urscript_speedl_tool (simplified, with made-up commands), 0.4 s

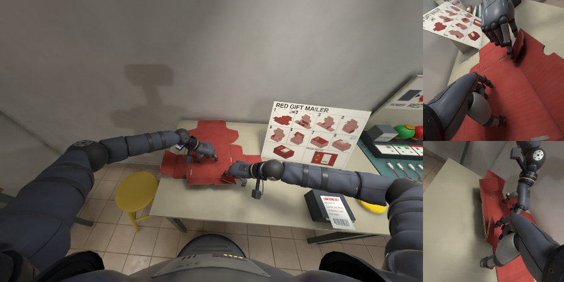R 104 630 291, -8 100 5, -86 -9 50, 56, tips 15 -2 125, 15 96 126, 6 44 74, -10 40 66, -22 39 60. L -21 646 405, 0 100 1, -99 1 -13, 50, tips 15 -3 124, 15 -92 126, 6 -43 74, -10 -40 66, -22 -39 60. Base. Head 0 50. Camera 1442, 0 76 64, 100 0 0

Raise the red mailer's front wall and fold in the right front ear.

right: speedl(in_tool([-0.110, -0.014, -0.054, 0.00, 0.02, -0.04]), a=5)
right: rq_move(176)
right: set_thumb([0.002, 0.057, 0.000])
right: set_index([0.001, -0.052, 0.002])
right: set_middle([0.001, 0.000, -0.009])
right: set_ring([0.000, 0.000, -0.008])
right: set_little([0.002, -0.002, -0.006])
left: speedl(in_tool([0.000, 0.000, 0.000, 0.00, 0.00, 0.00]), a=5)
left: rq_move(161)
left: set_thumb([0.000, 0.004, 0.001])
left: set_index([0.000, 0.000, 0.000])
left: set_middle([0.000, 0.000, 0.000])
left: set_ring([0.000, 0.000, 0.000])
left: set_little([0.000, 0.000, 0.000])
set_base([0.000, 0.000, 0.000])
set_head([0.00, 0.00])
